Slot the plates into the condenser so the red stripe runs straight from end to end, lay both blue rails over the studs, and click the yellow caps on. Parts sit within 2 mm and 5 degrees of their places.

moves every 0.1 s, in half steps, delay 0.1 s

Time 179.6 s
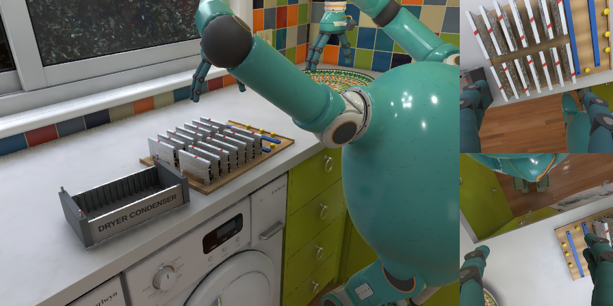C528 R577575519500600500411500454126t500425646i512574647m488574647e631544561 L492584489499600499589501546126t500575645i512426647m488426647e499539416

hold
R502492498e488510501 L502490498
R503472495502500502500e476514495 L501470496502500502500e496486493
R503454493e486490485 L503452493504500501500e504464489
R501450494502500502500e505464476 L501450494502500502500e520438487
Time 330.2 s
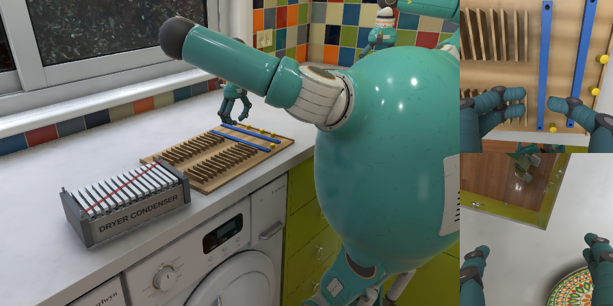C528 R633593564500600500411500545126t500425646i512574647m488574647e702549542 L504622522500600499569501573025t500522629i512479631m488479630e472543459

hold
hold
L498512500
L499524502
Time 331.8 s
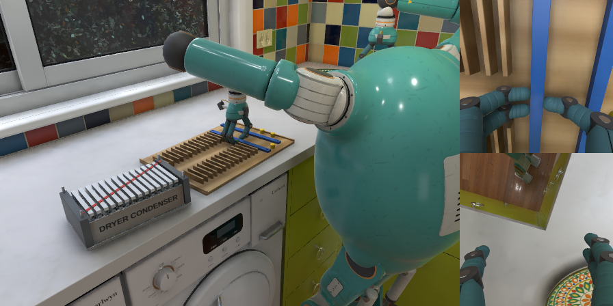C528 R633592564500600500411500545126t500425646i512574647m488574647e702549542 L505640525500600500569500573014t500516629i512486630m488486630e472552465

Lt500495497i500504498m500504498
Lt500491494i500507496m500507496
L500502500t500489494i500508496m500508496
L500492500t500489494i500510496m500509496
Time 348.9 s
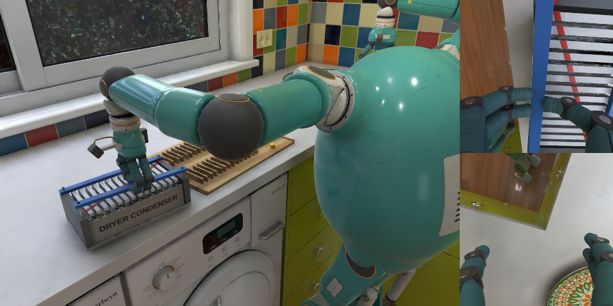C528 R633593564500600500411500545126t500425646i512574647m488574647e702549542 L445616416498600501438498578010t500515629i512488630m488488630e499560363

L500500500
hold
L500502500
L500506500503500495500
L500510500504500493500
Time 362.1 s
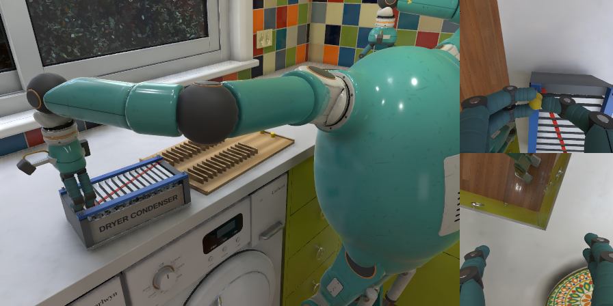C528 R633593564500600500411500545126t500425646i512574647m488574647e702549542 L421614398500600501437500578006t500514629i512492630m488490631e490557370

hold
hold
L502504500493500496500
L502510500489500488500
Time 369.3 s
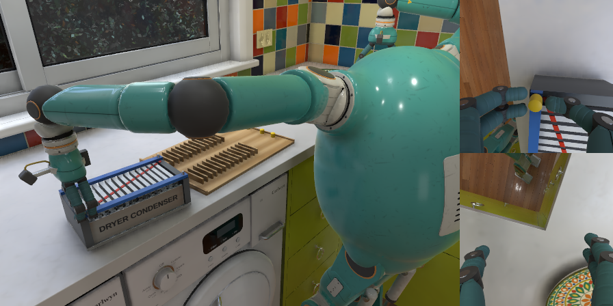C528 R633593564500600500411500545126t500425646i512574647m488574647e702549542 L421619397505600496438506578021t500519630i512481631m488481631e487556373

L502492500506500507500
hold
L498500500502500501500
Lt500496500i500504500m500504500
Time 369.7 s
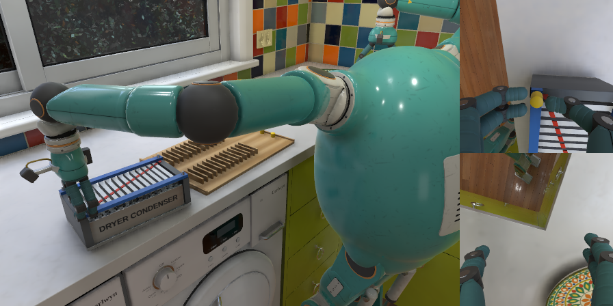C528 R633592564500600500411500545126t500425646i512574647m488574647e702549542 L421618397500600500437501578021t500519630i512481631m488481631e490557370

Li500505500m500505500
Lt500496500i500505500m500505500
Lt500496500i500505500m500505500
Li500505500m500505500
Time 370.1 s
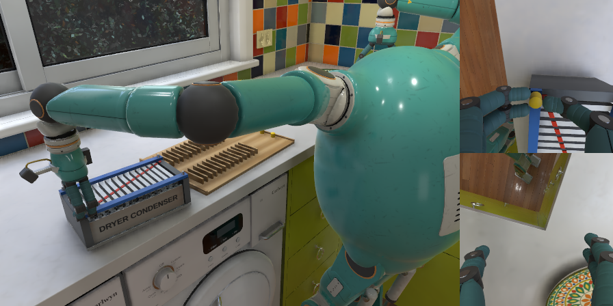C528 R633593564500600500411500545126t500425646i512574647m488574647e702549542 L421618398500600500437500578013t500516630i512486631m488485631e490557370

Lt500502500i500505500m500505500
Li500501500m500505500
Lt500499498i500501499m500501499
Lt500494497i500502498m500501498
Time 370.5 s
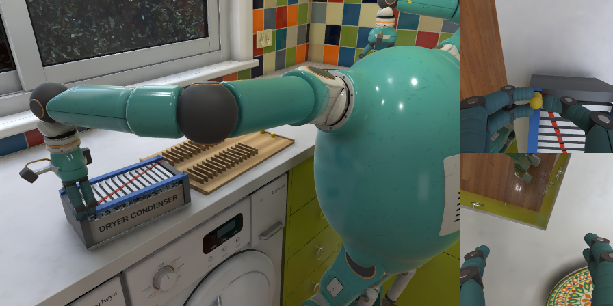C528 R633593564500600500411500545126t500425646i512574647m488574647e702549542 L421618397500600500437500578009t500516630i512490631m488491631e490557370

Lt500493497i500504498m500503498
Li500504498
Li500505498m500504498
Lm500504498
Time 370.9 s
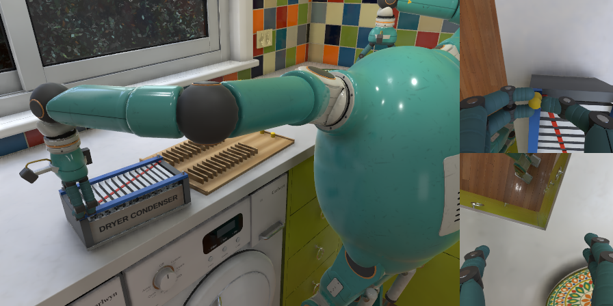C528 R633593564500600500411500545126t500425646i512574647m488574647e702549542 L421618398500600500437500578006t500513629i512490630m488491630e490557370

hold
Lm500504498
Lt500494497i500506497m500505497
L500504500t500492496i500507496m500506497
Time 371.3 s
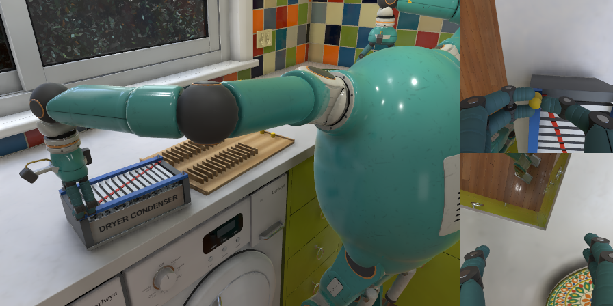C528 R633593564500600500411500545126t500425646i512574647m488574647e702549542 L421618397500600500437500578006t500513629i512490630m488491630e490557370

L502508500i500508496
L502512500m500507497
L500516500t500490495i500509495
L500518500t500489494m500508496
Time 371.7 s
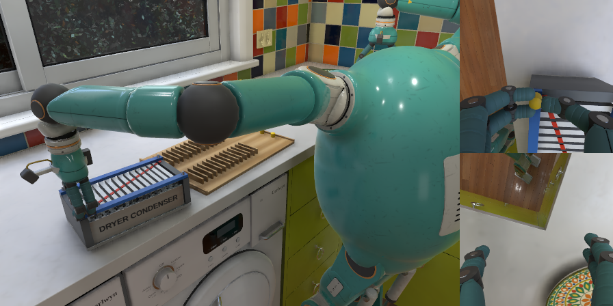C528 R633593564500600500411500545126t500425646i512574647m488574647e702549542 L421619398500600500438499578005t500513629i512490630m488492629e490557370

L500522500t500488494i500511495m500509496
Lt500488493i500510496
hold
hold
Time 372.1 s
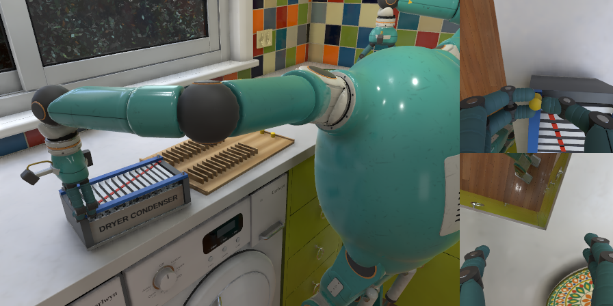C528 R633593564500600500411500545126t500425646i512574647m488574647e702549542 L421619398499600500437499578005t500513628i512490629m488492629e490557370

L502510500
L502500500
L502496500
L502494500
Lt500489494m500508495
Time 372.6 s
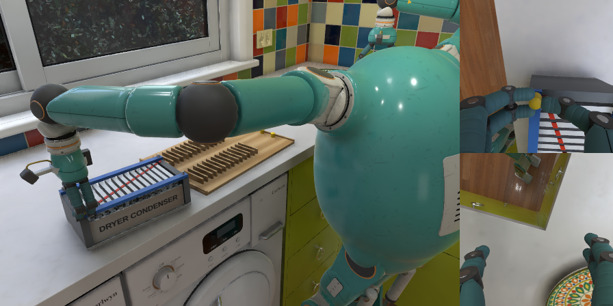C528 R633593564500600500411500545126t500425646i512574647m488574647e702549542 L421619398500600500438500578005t500513629i512490630m488492630e490556370

Lt500491495i500508496m500507496
Lt500490494i500509495m500508495
Lt500488493i500510494m500508494
Li500511494m500509494
L502496500
L502494500
Le500508498
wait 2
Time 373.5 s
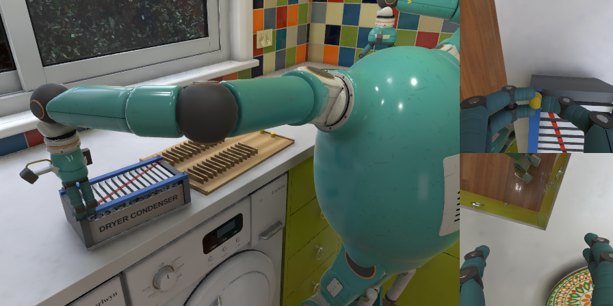C528 R633592564500600500411500545126t500425646i512574647m488574647e702549542 L421618398500600500438500578005t500513629i512490631m488492630e490557370

hold
hold
L502494500
hold
hold
L502492500
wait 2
L502496500t500491494i500509494m500507495
L502500500t500497498i500503498m500502498
L502502500t500501500i500499500m500499500
Lt500502500i500498500m500498500
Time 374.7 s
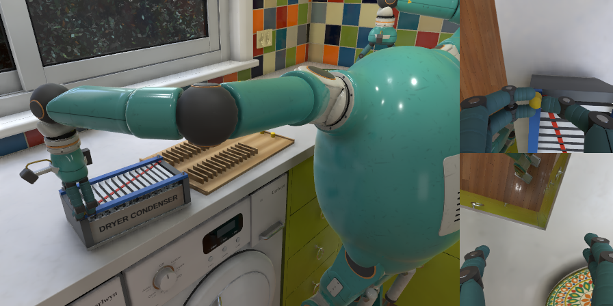C528 R633592564500600500411500545126t500425646i512574647m488574647e702549542 L421619397500600500438500578005t500513629i512491631m488492630e490557370

Lt500503500i500496501m500496501
Lt500504499i500495500m500495500
L500500500t500505500i500493500m500492500
Lt500502500i500495499m500494500
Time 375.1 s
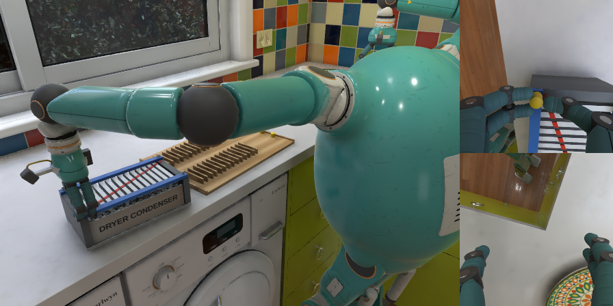C528 R633593564500600500411500545126t500425646i512574647m488574647e702549542 L422619397500600500438500578012t500517629i512487631m488489631e490557370

hold
L500490500t500499500i500499500m500499500
L500476500t500500501i500499500m500499500
L503462505t500502500i500498500m500497500
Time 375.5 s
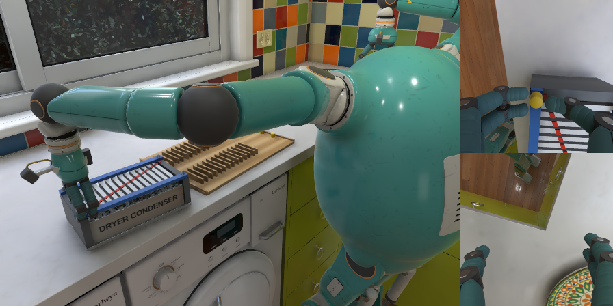C528 R633593564500600500411500545126t500425646i512574647m488574647e702549542 L422618398500600500438500578019t500519629i512482630m488483631e490557370

L507454513
L521466534i500498500
L535484560e501502498
L547496577e500504500
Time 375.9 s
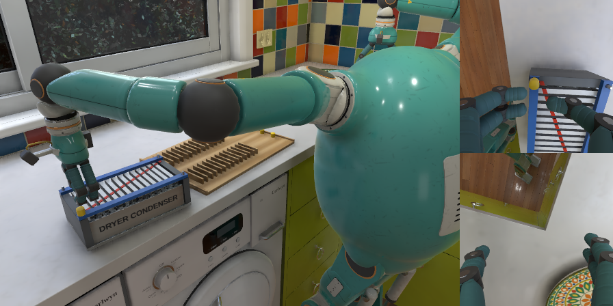C528 R633593564500600500411500545126t500425646i512574647m488574647e702549542 L424610401500600500437500578023t500521630i512481631m488480631e491556370

L552500586e497502503
L554502590e492498508
L554498590e487496513
L556502589e482494519
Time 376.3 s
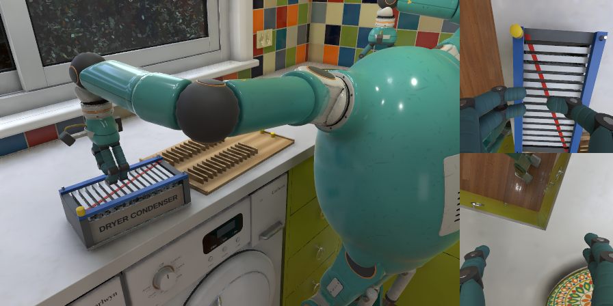C528 R633592564500600500411500545126t500425646i512574647m488574647e702549542 L434609419499600500438500578024t500521629i512480631m488480631e490556371

L557500591e477492524
L554498590e472488529
L554500590e468486537
L554500590e465486543
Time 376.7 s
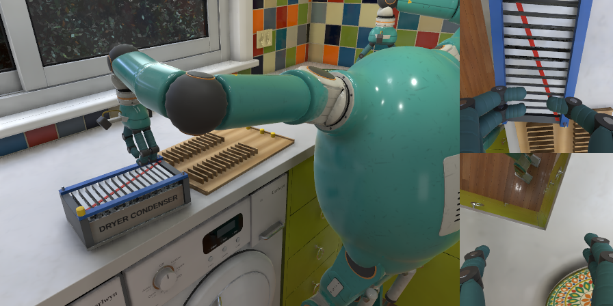C528 R633592564500600500411500545126t500425646i512574647m488574647e702549542 L446609438500600500438500578024t500521629i512480631m488480631e485554376

L554502590
L556500589
L556500589
L554500590
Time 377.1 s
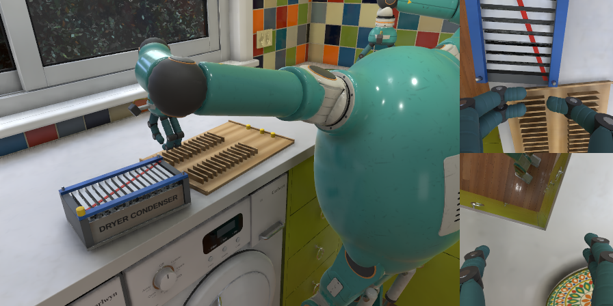C528 R633593564500600500411500545126t500425646i512574647m488574647e702549542 L458609458500600499438500578024t500521629i512480631m488480631e477550387

L554500590
L554500590
L556500589
L556500589
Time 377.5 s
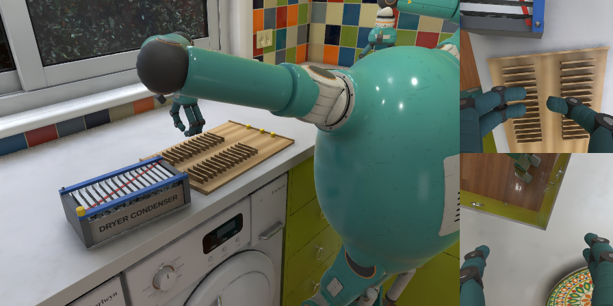C528 R633593564500600500411500545126t500425646i512574647m488574647e702549542 L470609478500600499437500578024t500521629i512480631m488480631e470546404

L554500590e486478598
L554500590e495478600
L554500590e501482600
L554500590
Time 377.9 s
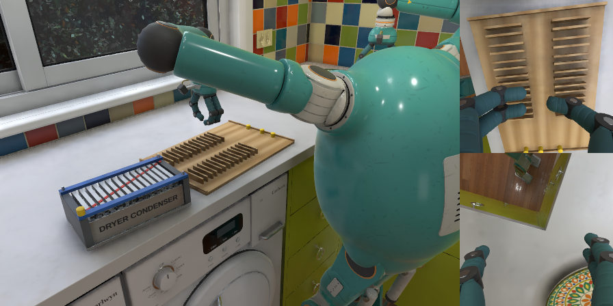C528 R633593564500600500411500545126t500425646i512574647m488574647e702549542 L482609497500600499438501578024t500521629i512480631m488480631e467541426

L554500590
L554508590
L554512590
L554516588
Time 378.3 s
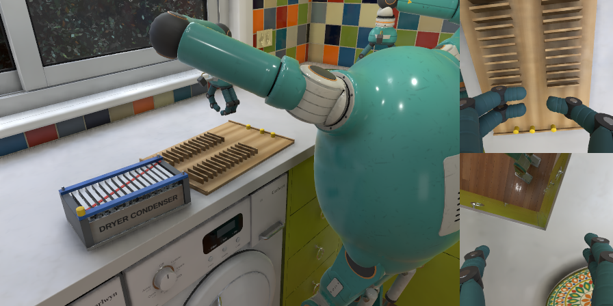C528 R633593564500600500411500545126t500425646i512574647m488574647e702549542 L494610517500600499437501578024t500521629i512480631m488480631e470540448

L554522586e536506592
L554528586e542510591
L553532584
L547536575
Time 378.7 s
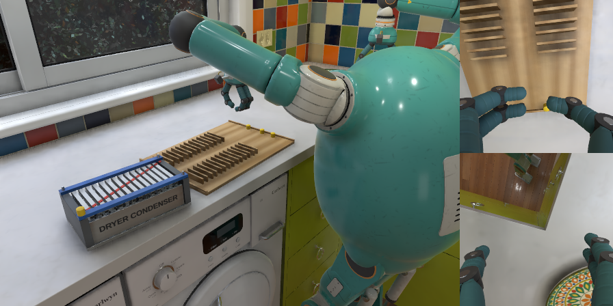C528 R633592564500600500411500545126t500425646i512574647m488574647e702549542 L506614536500600499438501578024t500521629i512480631m488480631e478541469

L541532566
L528526547
L519518528
L510508514
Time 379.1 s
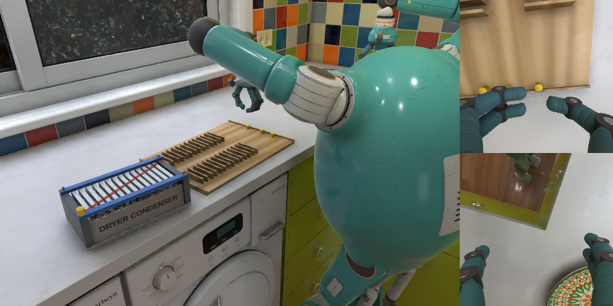C528 R633593564500600500411500545126t500425646i512574647m488574647e702549542 L514621550500600499437501578024t500521629i512480631m488480631e486547484

hold
hold
L498516499
L498534499
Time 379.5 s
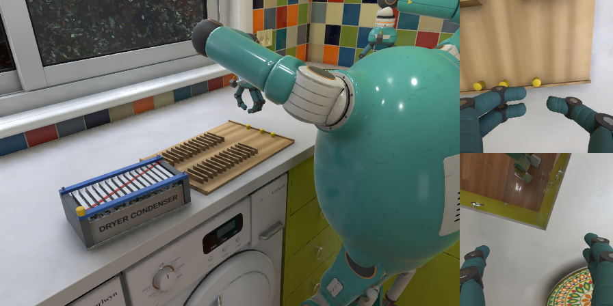C528 R633593564500600500411500545126t500425646i512574647m488574647e702549542 L515622552500600500437500578024t500521629i512480631m488480631e488548486

L500548500
L500552502
L500550500
L500542500502500500500
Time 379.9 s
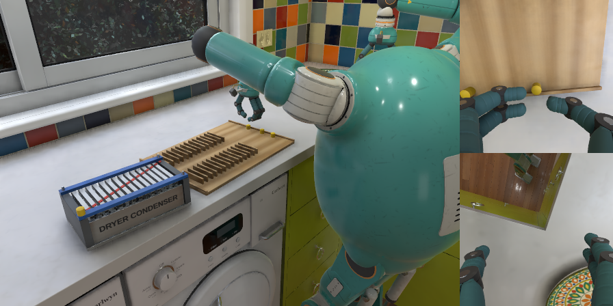C528 R633593564500600500411500545126t500425646i512574647m488574647e702549542 L515631552500600499437501578024t500521629i512480631m488480631e487553487

L500528500
L500518500
hold
hold
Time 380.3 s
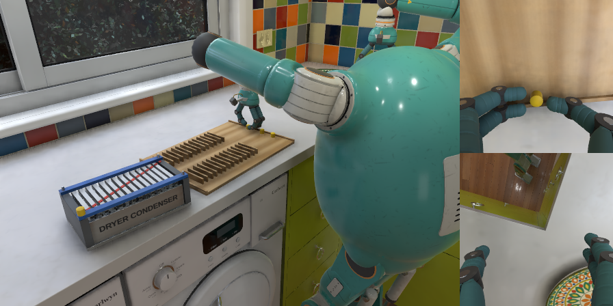C528 R633592564500600500411500545126t500425646i512574647m488574647e702549542 L515638552500600500437500578024t500521629i512480631m488480630e487556488

Lt500495500i500504500m500504500
Lt500494500i500505500
Li500505500m500504500
Lt500497500i500505500m500504501
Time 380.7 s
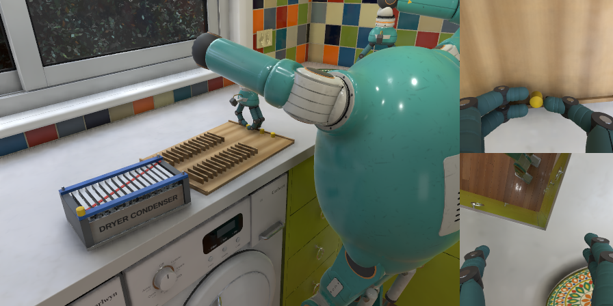C528 R633593564500600500411500545126t500425646i512574647m488574647e702549542 L515638552500600500437500578016t500516629i512483631m488483630e487556488

Lt500498500i500505500m500504501
L500502500t500498500i500505500m500504501
Lt500497500i500505500m500505500
Lt500501500i500500499m500505500
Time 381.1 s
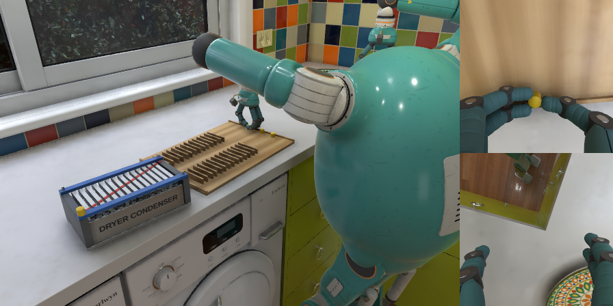C528 R633593564500600500411500545126t500425646i512574647m488574647e702549542 L515638552500600500437500578009t500514629i512488631m488487630e487556488

Lt500502500i500499499m500505500
Lt500499499i500502499m500499500
Lt500496498i500504498m500500499
Lt500493497i500506498m500502499
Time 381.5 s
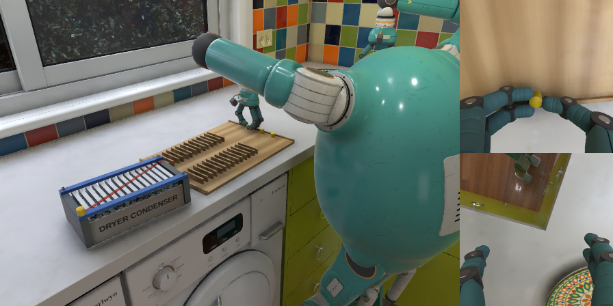C528 R633593564500600500411500545126t500425646i512574647m488574647e702549542 L515638552500600500437500578008t500515629i512489630m488490630e487556488

hold
Lm500503499
Li500506498m500503499
hold
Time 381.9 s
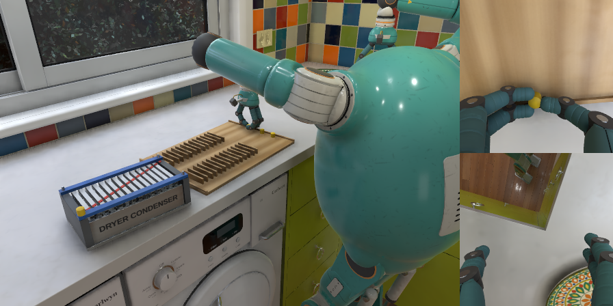C528 R633593564500600500411500545126t500425646i512574647m488574647e702549542 L515638552500600500437500578006t500513629i512490630m488490630e487556488

Li500506497m500504498
L500500500t500495498
L500490500
L500476500
L500456500
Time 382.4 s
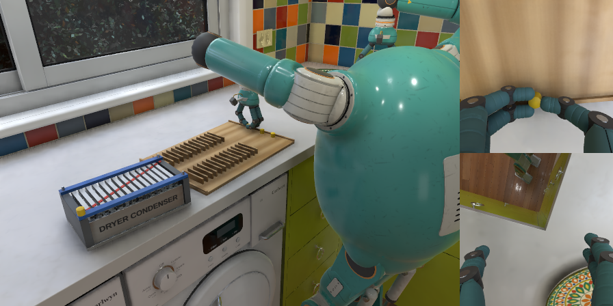C528 R633593564500600500411500545126t500425646i512574647m488574647e702549542 L515637552500600500437500578005t500513629i512490631m488490630e487556488

L498438499
L492418492
L481408480e490446467
L465420459
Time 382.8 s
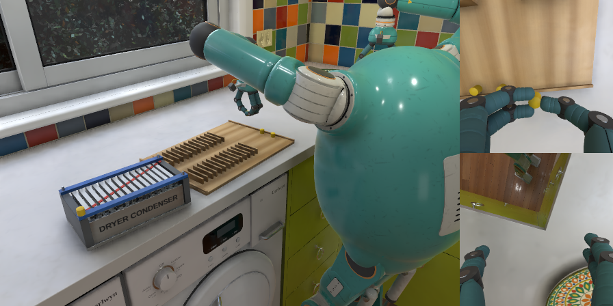C528 R633593564500600500411500545126t500425646i512574647m488574647e702549542 L514622551500600500437500578005t500513629i512490631m488490629e486550485

L449444440
L435472427
L430488422
L428498421
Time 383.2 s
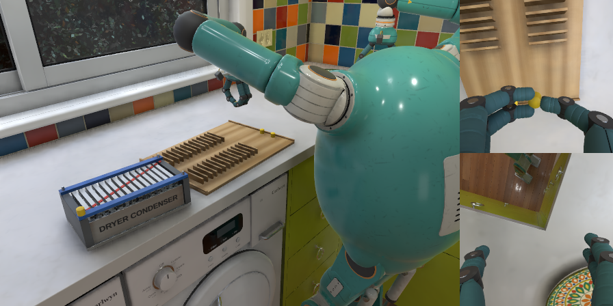C528 R633593564500600500411500545126t500425646i512574647m488574647e702549542 L502612537500600501438500578005t500513629i512490631m488491629e479541471

L429500420
L431500420
L431500420i500507496m500503499e477498411
L429500420
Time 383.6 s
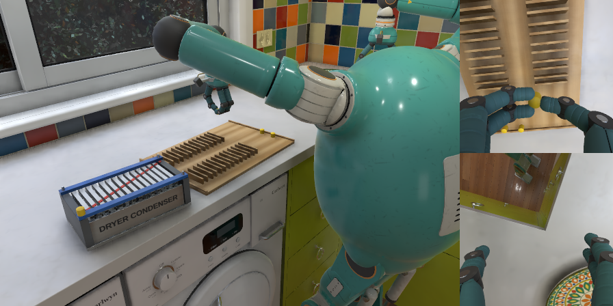C528 R633593564500600500411500545126t500425646i512574647m488574647e702549542 L487612520500600501438500578005t500513629i512490631m488491629e470542451

L429500420
L429502420
L429500420
L429500420
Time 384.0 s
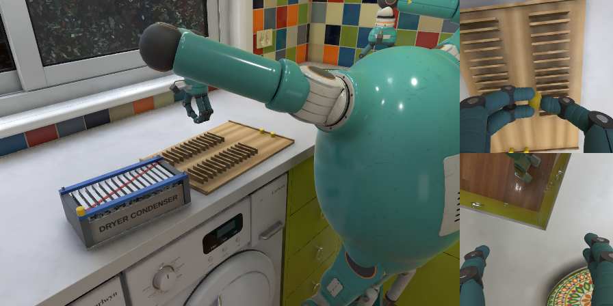C528 R633593564500600500411500545126t500425646i512574647m488574647e702549542 L472612502500600501438500578005t500513629i512490631m488491630e466543431

L429500420
L429500420
L430500422
L429500420
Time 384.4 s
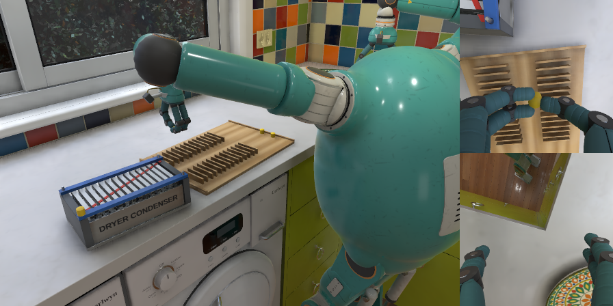C528 R633593564500600500411500545126t500425646i512574647m488574647e702549542 L457612485500600501438500578005t500513629i512490631m488491630e467546413

L429500420
L429500420
L429500420
L429500420
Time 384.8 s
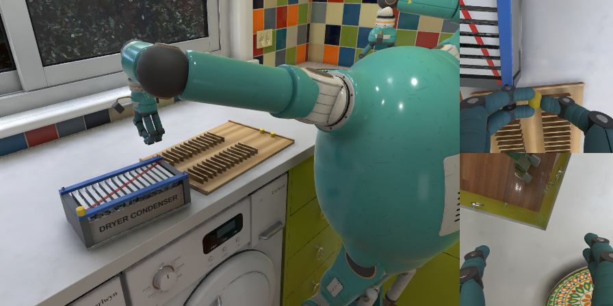C528 R633593564500600500411500545126t500425646i512574647m488574647e702549542 L441612467500600501438500578005t500513629i512490631m488491630e471548401

L431500420
L432500422
L429500420
L429500420
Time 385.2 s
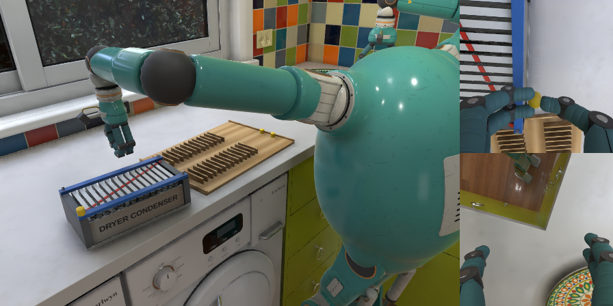C528 R633593564500600500411500545126t500425646i512574647m488574647e702549542 L426612450501600501438500578005t500513629i512490631m488491630e474549394

L429500420499500502500
L432500422i500508495
L435502425498500500500
L444506437
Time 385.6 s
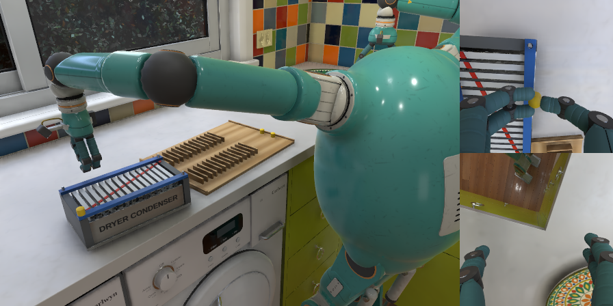C528 R633593564500600500411500545126t500425646i512574647m488574647e702549542 L411612432500600501437500578005t500513629i512490631m488491630e474549393

L455510451
L469508466
L483506479
L492502492
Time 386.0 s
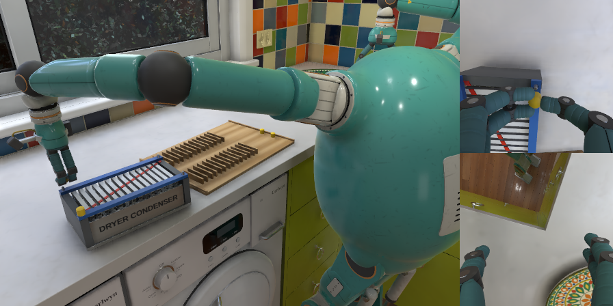C528 R633593564500600500411500545126t500425646i512574647m488574647e702549542 L403613422500600500437500578005t500513629i512490631m488491630e472550396

hold
L500500500
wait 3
L500502500
L500502502
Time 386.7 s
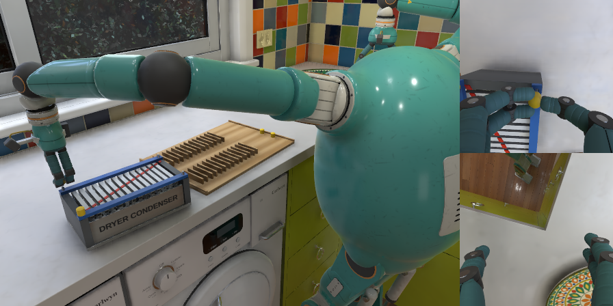C528 R633593564500600500411500545126t500425646i512574647m488574647e702549542 L402613422500600500437500578005t500513629i512490631m488491630e472550397

hold
hold
hold
L498504500493500498500t500496499i500508494
